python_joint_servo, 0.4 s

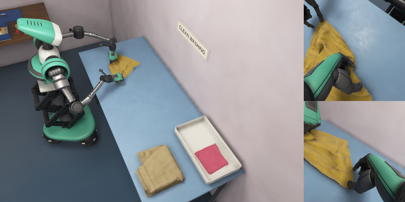R joints 15 49 -18 119 34 -47 32, 536 -192 823, 27 26 -93, 94 15 31, 20, tips 15 22 124, 15 71 125, 6 43 74, -10 40 66, -22 39 59. L joints 91 17 -88 64 91 -91 -52, 545 89 837, -4 56 -82, 20 81 55, 32, tips 15 -14 124, 15 -79 126, 6 -43 75, -10 -40 66, -21 -39 60. Torso joints 206. Base. Camera 129 -1630 2320, 29 56 -77, 90 -43 2
right.servo_j([0.265, 0.848, -0.317, 2.076, 0.594, -0.812, 0.554])
right.gripper.move(0.020)
right.move_thumb(0.015, 0.022, 0.124)
right.move_index(0.015, 0.071, 0.125)
right.move_middle(0.006, 0.043, 0.074)
right.move_ring(-0.010, 0.040, 0.066)
right.move_little(-0.022, 0.039, 0.059)
left.servo_j([1.591, 0.304, -1.531, 1.119, 1.581, -1.581, -0.901])
left.gripper.move(0.032)
left.move_thumb(0.015, -0.014, 0.124)
left.move_index(0.015, -0.079, 0.126)
left.move_middle(0.006, -0.043, 0.075)
left.move_ring(-0.010, -0.040, 0.066)
left.move_little(-0.021, -0.039, 0.060)
torso.move(0.206)
base.move(0.000, 0.000, 0.000)

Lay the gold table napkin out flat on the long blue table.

right.servo_j([0.264, 0.846, -0.318, 2.073, 0.592, -0.808, 0.552])
right.gripper.move(0.021)
right.move_thumb(0.014, 0.021, 0.125)
right.move_index(0.015, 0.071, 0.126)
right.move_middle(0.006, 0.043, 0.073)
left.servo_j([1.589, 0.298, -1.531, 1.109, 1.580, -1.579, -0.905])
left.move_little(-0.021, -0.038, 0.060)
